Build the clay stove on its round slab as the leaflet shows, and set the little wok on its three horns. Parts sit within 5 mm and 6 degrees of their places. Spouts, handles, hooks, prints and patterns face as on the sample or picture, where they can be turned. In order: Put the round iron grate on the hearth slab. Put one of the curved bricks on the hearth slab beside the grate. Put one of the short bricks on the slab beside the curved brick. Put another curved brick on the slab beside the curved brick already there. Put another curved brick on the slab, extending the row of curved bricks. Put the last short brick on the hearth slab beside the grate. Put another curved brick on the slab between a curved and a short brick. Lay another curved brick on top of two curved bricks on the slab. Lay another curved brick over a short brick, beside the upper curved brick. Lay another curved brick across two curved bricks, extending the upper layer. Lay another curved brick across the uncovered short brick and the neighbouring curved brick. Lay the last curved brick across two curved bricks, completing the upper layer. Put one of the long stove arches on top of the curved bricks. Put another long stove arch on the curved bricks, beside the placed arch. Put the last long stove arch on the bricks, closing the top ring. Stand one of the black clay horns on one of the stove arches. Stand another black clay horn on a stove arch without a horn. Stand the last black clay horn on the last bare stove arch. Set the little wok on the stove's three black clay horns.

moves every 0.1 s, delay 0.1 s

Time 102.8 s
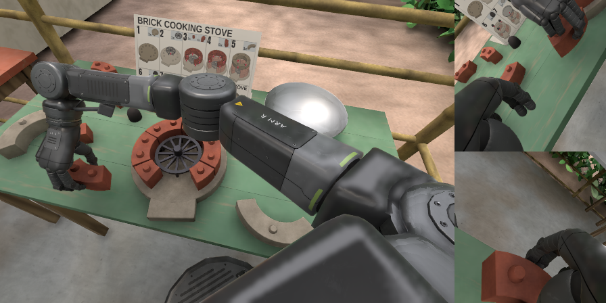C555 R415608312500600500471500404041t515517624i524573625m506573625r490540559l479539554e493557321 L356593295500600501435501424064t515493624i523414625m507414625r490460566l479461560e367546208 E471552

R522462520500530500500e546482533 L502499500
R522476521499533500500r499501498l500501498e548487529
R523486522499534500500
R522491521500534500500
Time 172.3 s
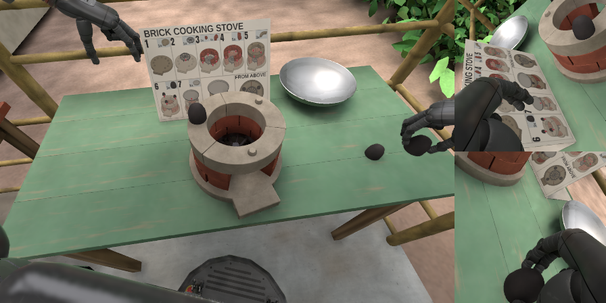C555 R609595328500600500420500560036t516520624i523572625m505571625r490541557l479541552e633538239 L428566373500600500402500482085t515504625i524404626m506404625r490460566l479461560e384536300 E511552

R435472519e490482527
R435471519t501525493r500502499e487479530
R434471518e484477532
R435471518e480476535 L500498499
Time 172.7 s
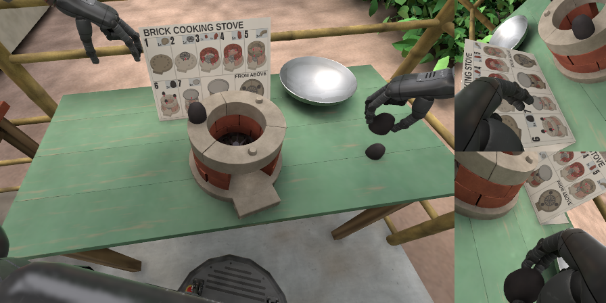C555 R584584335500600500420500560036t515520624i523572625m505571625r490543556l478542551e629530248 L428566372500600500402500482085t515504625i524404626m506404625r490460566l479461560e384536300 E511552

R434471519e476476537
R434471519e471475539
R435472519e468475537
R435473519e463475537
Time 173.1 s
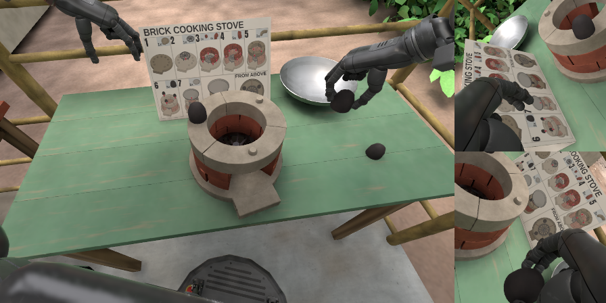C555 R559573342500600500420501560036t515520624i523572625m505571625r490543556l478542551e621520262 L428566372500600500402500482085t515504625i524404626m506404625r490460566l479461560e384536300 E511552

R434476519e459478537
R432482520e455482537
R434491519e453487536
R443507516e459496531
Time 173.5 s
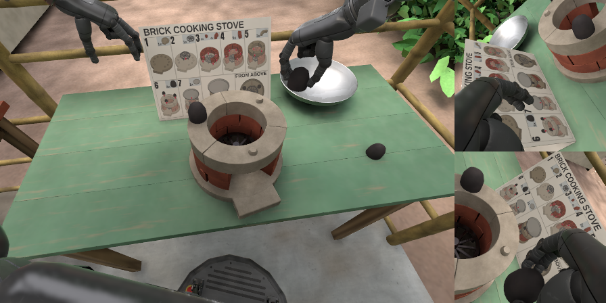C555 R533565350500600500420501560036t515520624i523572625m505571625r490543556l478542551e605511276 L428566372500600500402500482085t515504625i524404626m506404625r490460566l479461560e384536299 E511552

R456522512e467504526
R475529507e481510518
R490526503e492510510
R499516500e497506505
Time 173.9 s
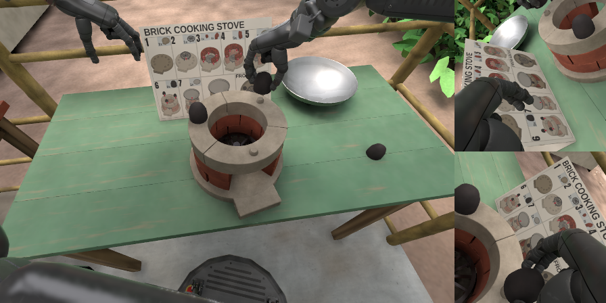C555 R518572354500600499420501560036t515520624i523572625m505571625r490543556l478542551e592512286 L428566372500600500402500482085t515504625i524404626m506404625r490460566l479461560e385536299 E511552

hold
hold
hold
hold
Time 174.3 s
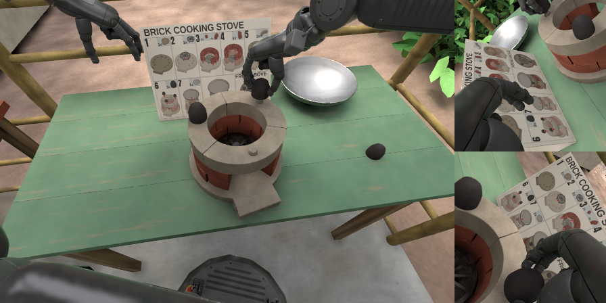C555 R517576355500600500420500560036t515520624i523572625m505571625r490543556l478542551e591513287 L428566372500600500402500482085t515504625i524404626m506404625r490460566l479461560e384536299 E511552

hold
hold
R503499498 L503498498
R503499498
hold
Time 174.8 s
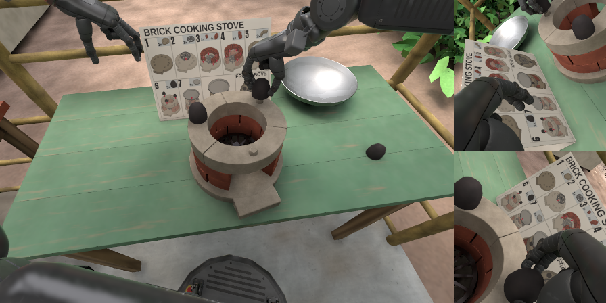C555 R517576355500600500420500560036t515520624i523572625m505571625r490543556l478542551e592513287 L428566372500600500402500482085t515504625i524404626m506404625r490460566l479461560e384536299 E511552

Rt500525493m501487495
L501498499
hold
R501501498
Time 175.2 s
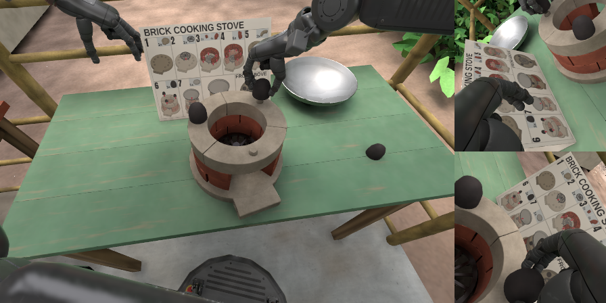C555 R518576355500600500420500560036t514520624i524571625m507571625r490543556l478542551e592513287 L428566372500600500402500482085t515504625i524404626m506404625r490460566l479461560e384536299 E511552

R501508498501500500500
R501514498
R500515499501500500500
R501511499t503526493
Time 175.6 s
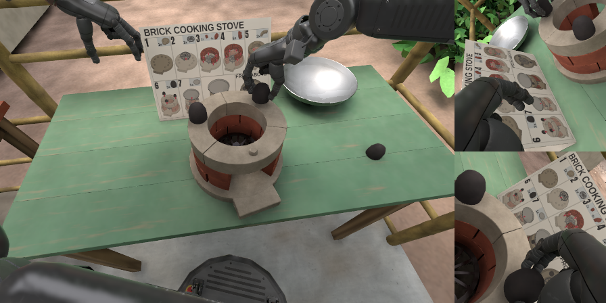C555 R518579355500600501420500560036t514520624i524571625m507571625r490543556l478542551e592514288 L429566372500600500402500482085t515504625i524404626m506404625r490460566l479461560e384536299 E511552

hold
hold
Rt502524494i498488497m499488496
Rt501511498i499494499m500495498
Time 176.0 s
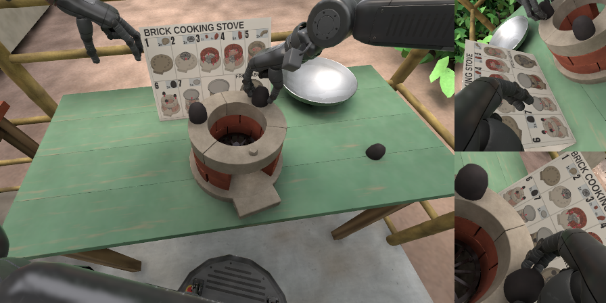C555 R518582355500600501420499560036t514520624i524571625m507571625r490543556l478542551e592515288 L429566372500600500402500482085t515504625i524404626m506404625r490460566l479461560e384536300 E511552

R501499499t500499500i500501500m501500500
Rm500501500
R500498499t500499500i500502500m500502500
R500495499t500499500i500502500m500502500
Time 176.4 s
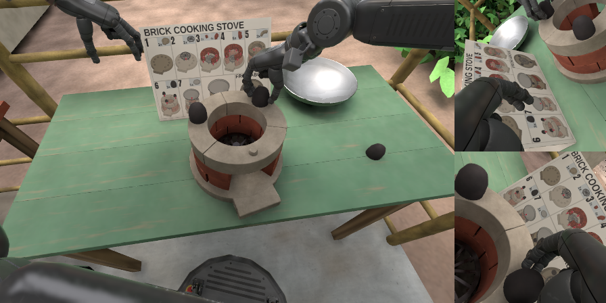C555 R518582355500600501420500560040t514518624i524573625m507572625r490543556l478542551e592516288 L429566372500600500402500482085t515504625i524404626m506404625r490460566l479461560e384536300 E511552

R500484499t500497500i500504500m500504500
R504471499t500492500i500509500m500510500r500498503l501498502e500488494
R518460496t500491500i500510500m500511500r500499503l500498505
R535459494t501494500r500498506l500499504
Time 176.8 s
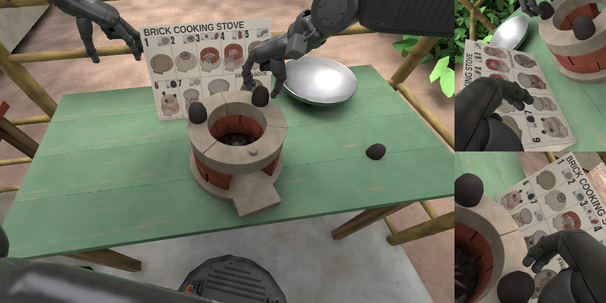C555 R518577355500600501420500560048t514514624i524577626m507577625r490543556l478541551e592513287 L429566372500600500402500482085t515504625i524404626m506404625r490460566l479461560e384536299 E511552

R554471491r500499503l500499503e533498475
R565488489m499501500l500500502
R570505489r500500502
R568515489l501500502e537521473
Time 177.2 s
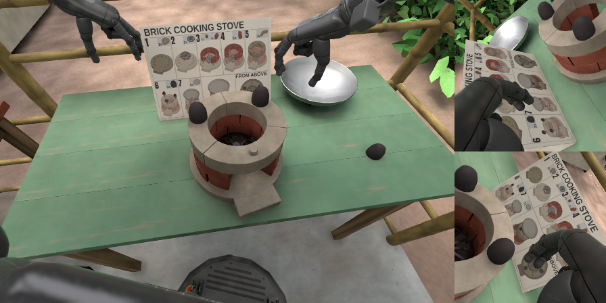C555 R539566352500600502420499560062t515508624i524585625m506585625r490541561l478539556e604512278 L429566372500600500402500482085t515504625i524404626m506404625r490460566l479461560e384536300 E511552

R566525490r500500502l501500502e532523475
R563530490499500499500r500500502e528524476
R562535490r500500502l500500502e526528477
R561534490r500500502e522526478
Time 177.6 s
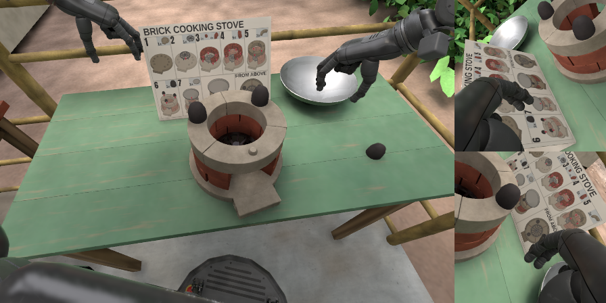C555 R564576348500600501420500560062t515508624i524585625m506585625r490541564l479539558e617521267 L428566372500600500402500482085t515504625i524404626m506404625r490460566l479461560e384536300 E511552

R562535490e519525479
R562536490r500499501e516524481
R561536490e512523485
R559536490e510522487
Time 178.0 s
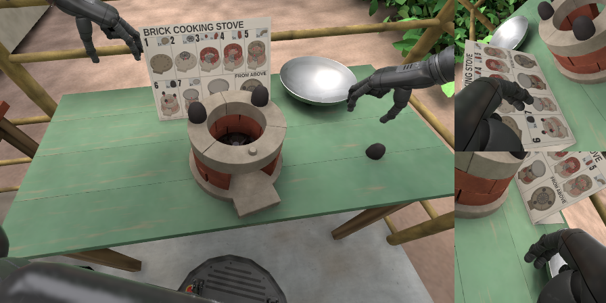C555 R587590345501600501420500560062t515508624i524585625m506585625r490540566l478539560e625531259 L428566372500600500402500482085t515504625i524404626m506404625r490460566l479461560e384536300 E511552

R552535492500500500500e506519492
R543534493
R530528496
R518524496
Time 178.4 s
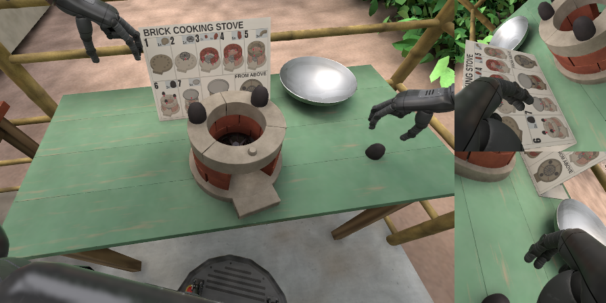C555 R605602343500600500420500560062t515508624i524585625m506585625r490540566l478539560e628539255 L428566372500600500402500482085t515504625i524404626m506404625r490460566l479461560e384536300 E511552

R507514498
hold
R499499500500500500500
hold
hold
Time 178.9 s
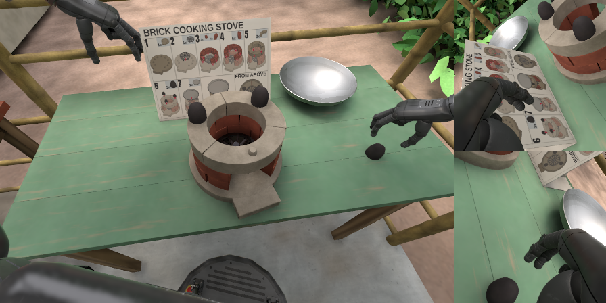C555 R609609342500600500420500560062t515508624i524585625m506585625r490540566l478539560e628542255 L428566372500600500402500482085t515504625i524404626m506404625r490460566l479461560e384536300 E511552

R499509499
R499520498t500503500i500497500m500497500
R499530498t500506500i500495500m500495500
R499531499m500495500
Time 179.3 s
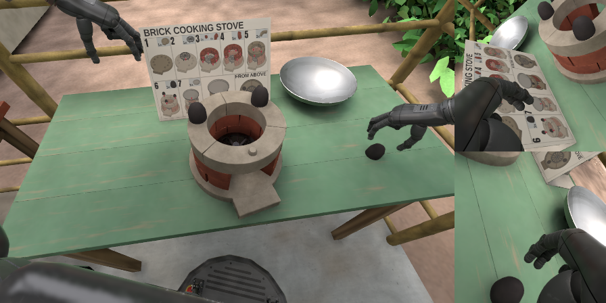C555 R609613342500600500420500560061t515509624i524584625m506585625r490540566l478539560e628544256 L428566372500600500402500482085t515504625i524404626m506404625r490460566l479461560e384536300 E511552

R499527499t500505500i500495500m500495500
R499520499t500504500i500495500m500495500e497506507
R500510499t500504500i500495500m500495500e498502505
R500503499t500504500i500495500m500495500
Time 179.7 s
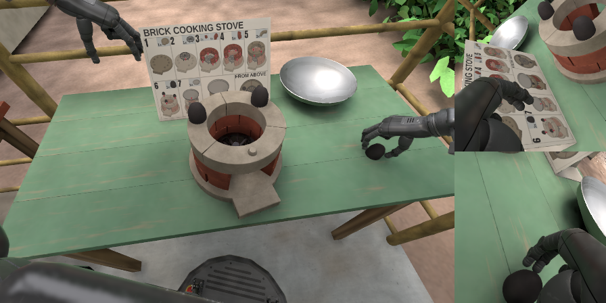C555 R609624342500600500420500560046t515516624i524577626m506577625r490540566l478539560e627549258 L428566372500600500402500482085t515504625i524404626m506404625r490460566l479461560e384536300 E511552

R500500499t500504500i500495500m500495500
Rt500504500i500495500m500495500
Rt500499500i500497500m501500500
Rt500509499i499496499m500497499r500500499l501500499
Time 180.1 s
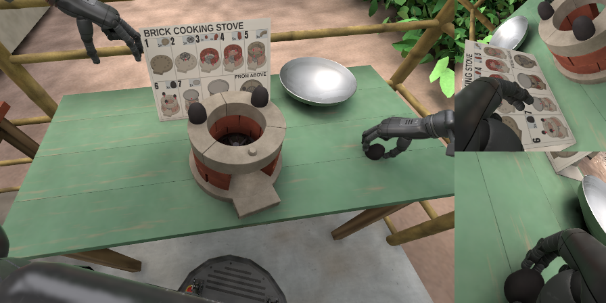C555 R609625342500600500420500560040t515518624i524572626m506573626r490540566l478539560e627549258 L428566372500600500402500482085t515504625i524404626m506404625r490460566l479461560e384536300 E511552

Rt501520496i499492498m500492497r500500497l501500497
Rt502527493i499489497m499488496
Ri499488497r500500497l501500497
R500496499t502526493i498486497m500486496r500500497l500500498
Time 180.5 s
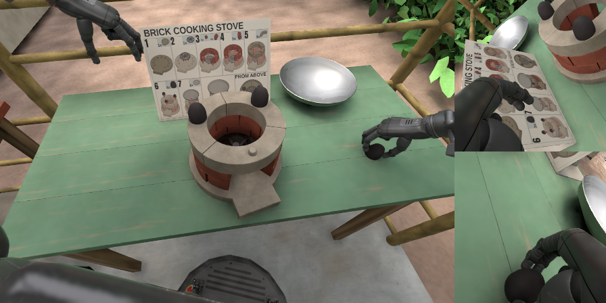C555 R609625342500600500420500560036t515521624i524571625m506572625r490540563l479539557e627549258 L428566372500600500402500482085t515504625i524404626m506404625r490460566l479461560e384536300 E511552

R500486499t502525493r500500497l500500498
R500472499r500500497l500500498
R496455499
R491444497t502526493r500501497l500501498
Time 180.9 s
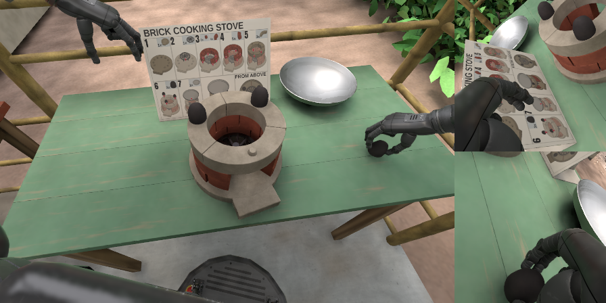C555 R609619342500600500420500560036t515521624i524571626m506571625r490540560l479539554e627547257 L428566372500600500402500482085t515504625i524404626m506404625r490460566l479461560e384536300 E511552

R477442493e504472489
R464447489
R451456486r499501499l500501498
R445461484
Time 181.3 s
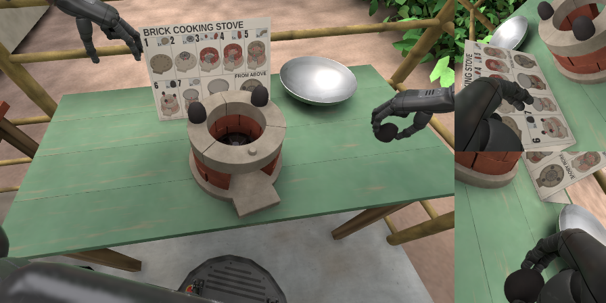C555 R599598339501600500420500560036t515521624i524571626m506571625r490541558l479540553e629537252 L428566372500600500402500482085t515504625i524404626m506404625r490460566l479461560e384536300 E511552

R442466483499500501500
R441467483r500501499l500501499e496480501
R442468483e494478504
R441467483e492475506
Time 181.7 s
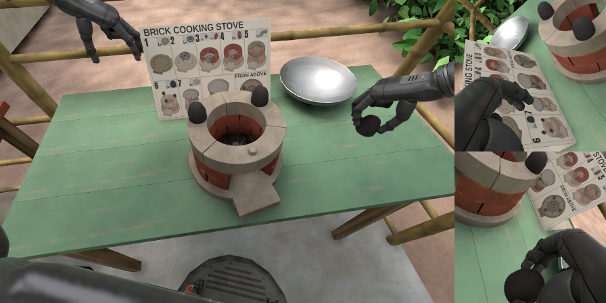C555 R580587334500600500420500560036t515521624i524571626m506571625r490541557l478541551e629531250 L428566372500600500402500482085t515504625i524404626m506404625r490460566l479461560e384536300 E511552

R442468483e489475510
R442468483
R441469483
R440471482
